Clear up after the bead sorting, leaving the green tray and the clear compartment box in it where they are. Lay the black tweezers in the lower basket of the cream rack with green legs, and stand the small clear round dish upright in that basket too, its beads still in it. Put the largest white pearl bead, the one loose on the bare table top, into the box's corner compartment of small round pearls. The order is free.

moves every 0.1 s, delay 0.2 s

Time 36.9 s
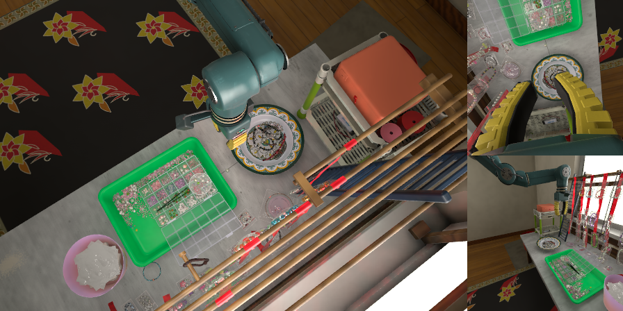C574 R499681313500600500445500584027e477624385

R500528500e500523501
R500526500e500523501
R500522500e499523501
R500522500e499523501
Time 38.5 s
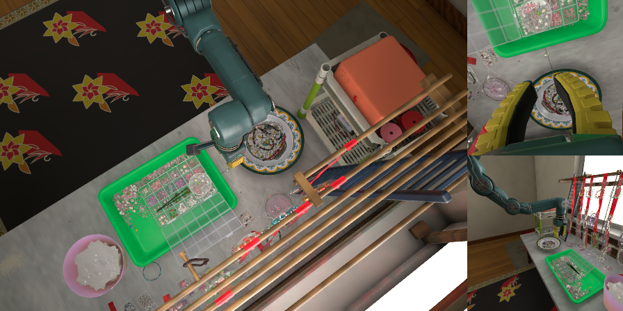C574 R499721313500600500445500584027e477664385

R500521500e500521500
R500520500e500521500
R500521500e500521500
R500521500e500521500
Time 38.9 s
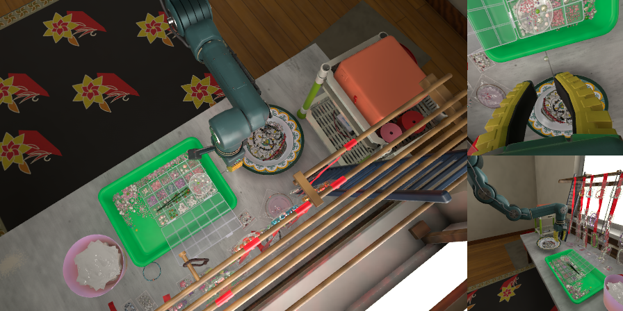C574 R499730313500600500445500584027e477673385

R500520500e500521500
R500520500e500521500
R500520500e500521500
R500520500e500521500
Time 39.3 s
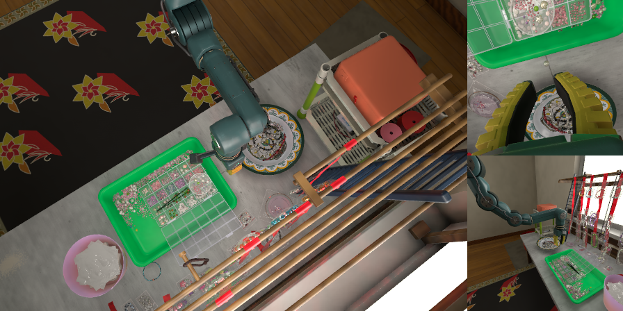C574 R499739313500600500445500584027e477682385

R500518500e500521500
R500514500e500519500
R500510500e500513500
R500506500e500507500
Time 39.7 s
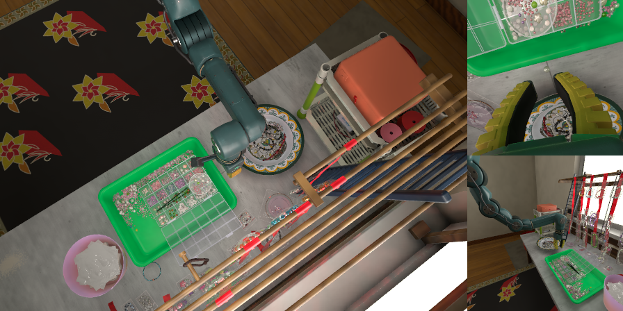C574 R499747313500600500445500584027e477691385

hold
hold
hold
hold
R500508501500500500487
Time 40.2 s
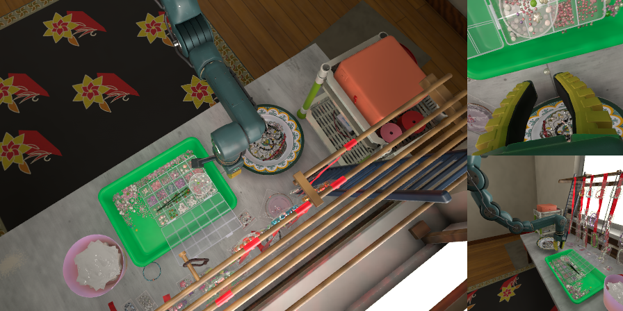C574 R499748313500600500445500584027e477692385

R500515501
R499523502
R499526501500501499500
R499523501
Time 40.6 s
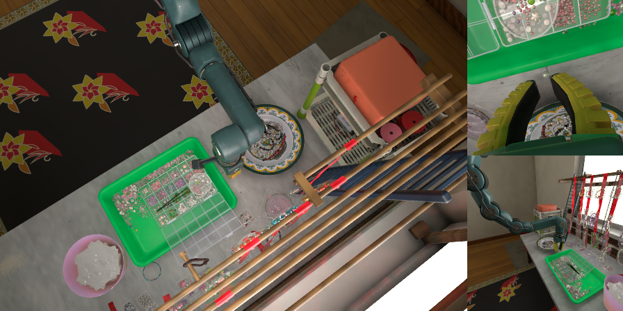C574 R499752313500600500445500584016e477693385

R500515500499500500500
R500510500
R501507500
R500504500
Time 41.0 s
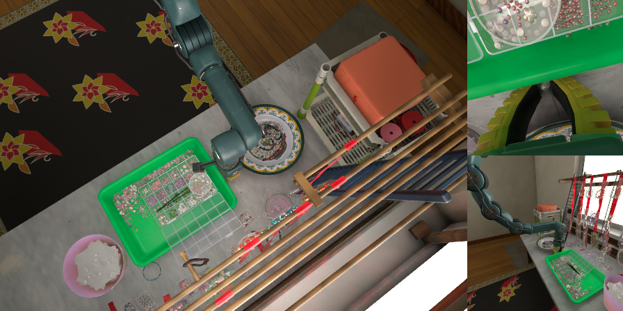C574 R499762314500600500446500584016e477694385

hold
hold
hold
R500502500500500500492
hold
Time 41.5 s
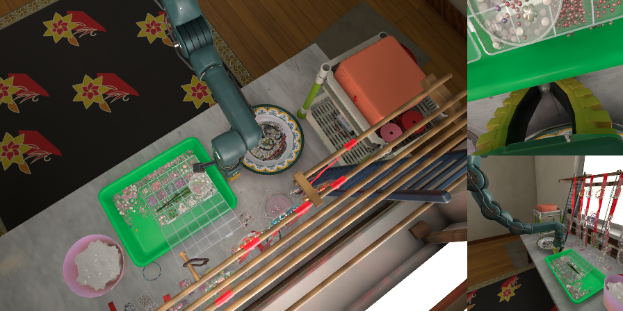C574 R499762314500600500446500584016e477694385

hold
hold
R499501501500500500497
hold
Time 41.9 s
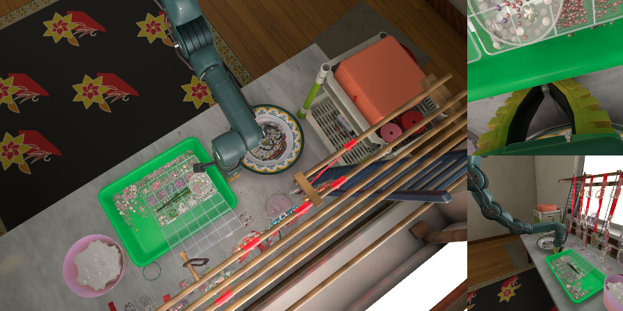C574 R499762314500600500446500584009e477694384

hold
hold
hold
hold
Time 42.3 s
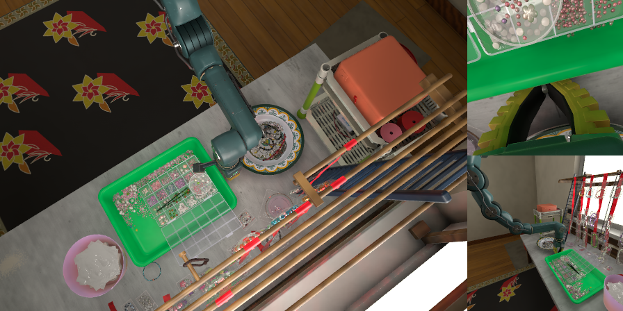C574 R499762314500600500446500584004e477694385

R500497500
R500490500
R500474500
R498461499500499500500
R485462495498494501500
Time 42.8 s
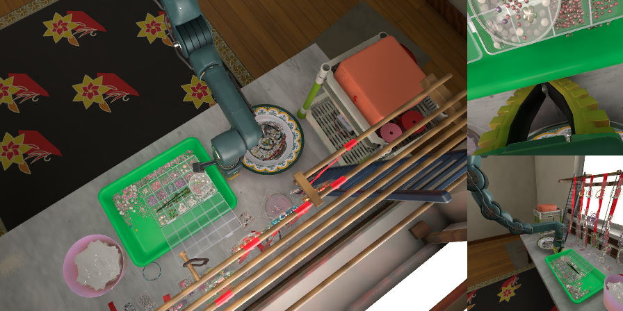C574 R499759314500600500446500584004e477694385

R470472491497488502500
R459486489497484503500
R456497487496482503500
R456502487495482503500
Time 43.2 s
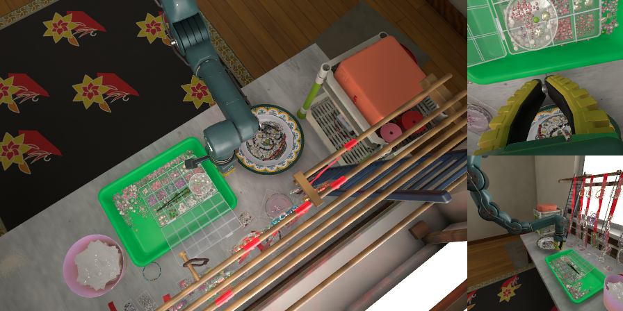C574 R490745311499600496436502577003e473694386

R456502487495482504500
R456502488495482504500
R456502488495482504500
R456502487495482504500
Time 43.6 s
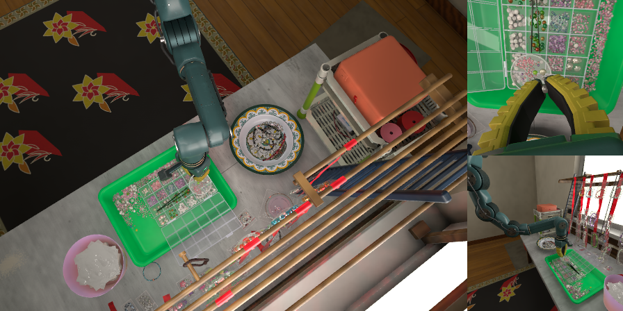C574 R471745306496599489418503556003e467695387

R456502487495482503500
R456502487495482503500
R458502488495482504500
R466501491496486503500
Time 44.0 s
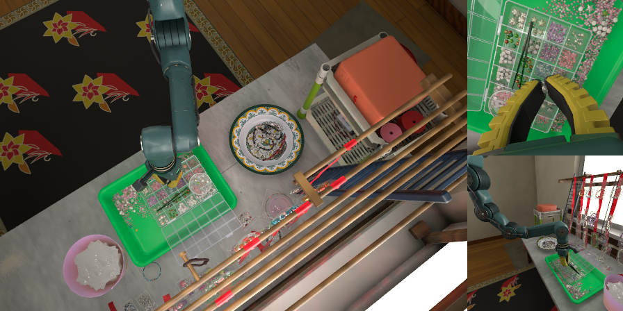C574 R454746301496598482406503535003e463695386

R477501494497490502500
R489501497498495501500
R497500499499498501500
hold
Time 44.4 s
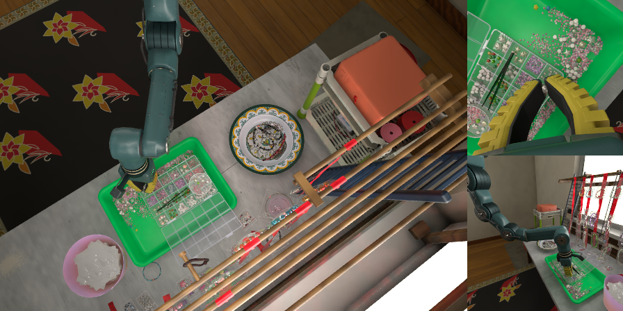C574 R439747297497597475401501513003e458694384

hold
R500507499
R500513499
R500516500
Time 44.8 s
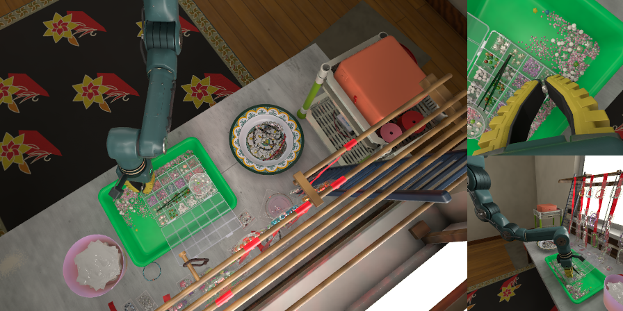C574 R439747297497597474401500512003e458694384

R500515500499500500500
R500512500
R500508500500500500507
R500504500
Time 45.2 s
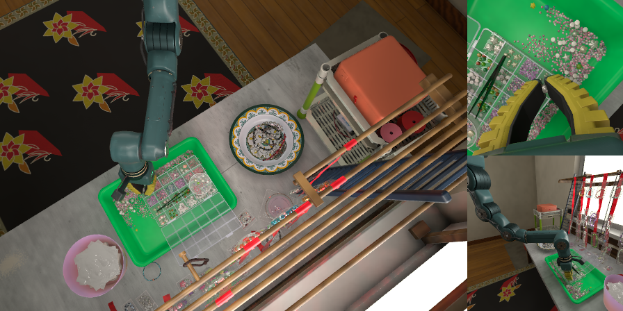C574 R439753297497597474401500512003e458695384

hold
hold
hold
hold
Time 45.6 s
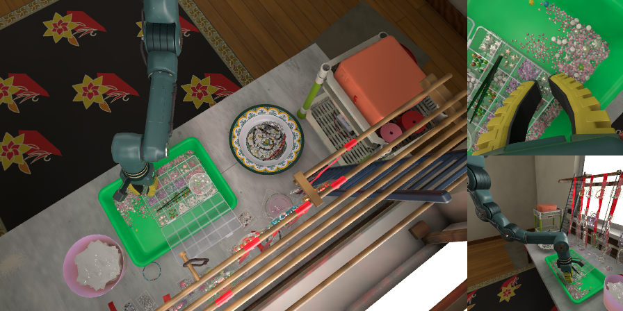C574 R438755297497597474401500512014e458695384

hold
hold
R500492500
R501483500500501500516
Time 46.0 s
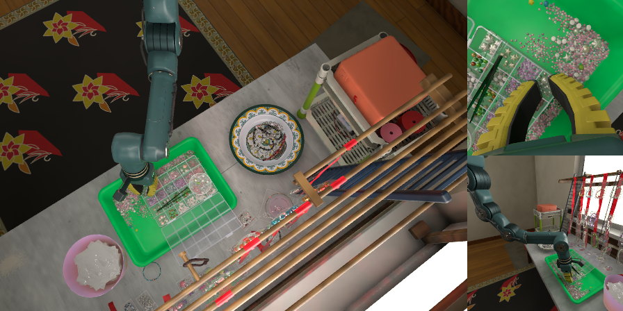C574 R438755297497597474401500512014e458695384

R504475499498504501500
R508473498496507502500
R512481497494511504500
R515492497493514504500
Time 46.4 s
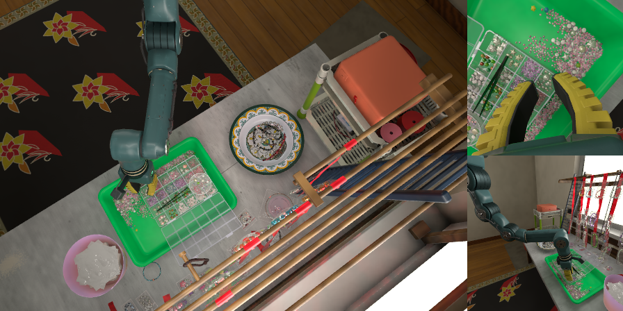C574 R440747296495596472401499516031e459695386

R516498497492515504500
R515499497492515505500
R515500497492515505500
R515500496492515505500
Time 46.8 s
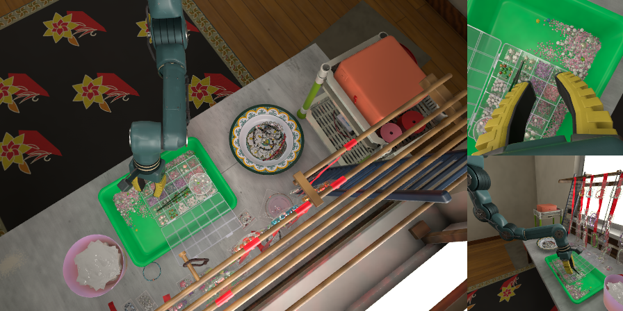C574 R446743295482592464407496537031e463697390

R515499496492515504500
R516498497492515504500
R516499497492515505500
R515499497492516505500
